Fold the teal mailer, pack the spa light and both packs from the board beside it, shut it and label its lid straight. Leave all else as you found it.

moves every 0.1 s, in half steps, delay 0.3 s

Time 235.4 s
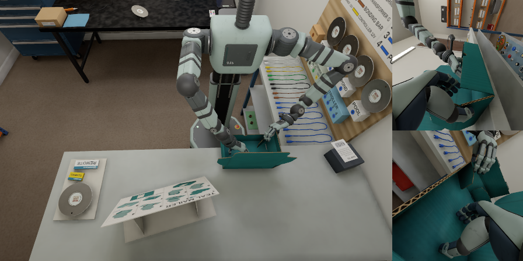C560 R560749358500599484600499494062t511503604i516578605m503576605r489577602e496646384 L603738374473573437587546516043t512489604i518432605m503433605r489432602e677663431

L514500498503496510500
L534498496504496520500
L546496492508500519500
L551490489513504509500t500498500
L547474482520514490500
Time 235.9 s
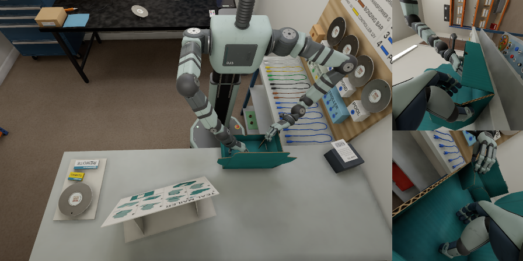C560 R560749358500599484600499494061t511503604i516578605m503576605r489577602e496646384 L605738374470572438585550518042t513487604i518432605m503433605r489432602e677663432

L541462477523524474500t500501500
L537450476527528466500t500503500
L537444472531528463500
L543446468531528463500t500503500
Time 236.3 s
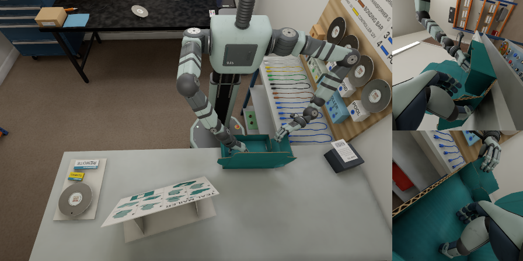C560 R560749358500599484600499494062t511503604i516578605m503576605r489577602e496646384 L616734371466579448586548517040t513485604i518432605m503433605r489432602e679659437

L548454466527526466500
L538470474520518477500
L517486486
hold
